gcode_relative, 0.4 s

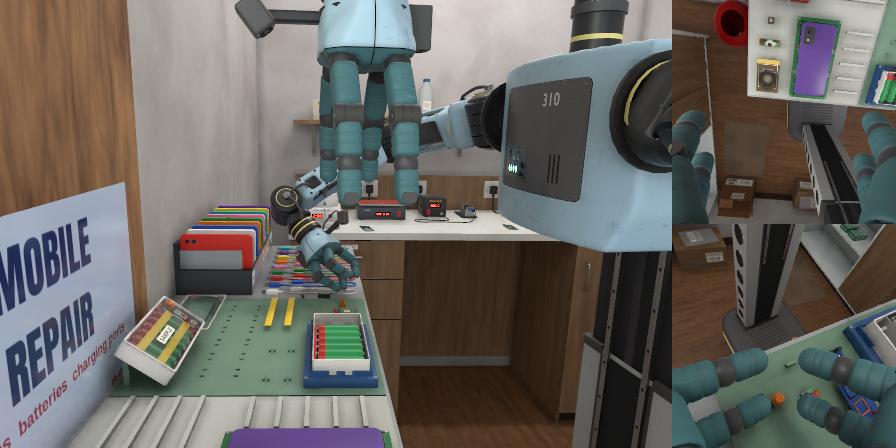R 326 -272 44, -56 53 -64, 52 82 22, 18, tips 19 -17 109, 19 17 109, -19 17 109, -19 -17 109. L 403 249 314, 0 0 -100, 0 -100 0, 112, tips 19 66 131, 19 -66 131, -19 -66 131, -19 66 131. Base. Camera 467 617 351, -12 -97 -20, -99 12 1

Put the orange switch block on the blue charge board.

T1 G91 G1 X-3.0 Y-3.5 Z-2.9 A-5.3 B-8.8 C12.5 S17.7
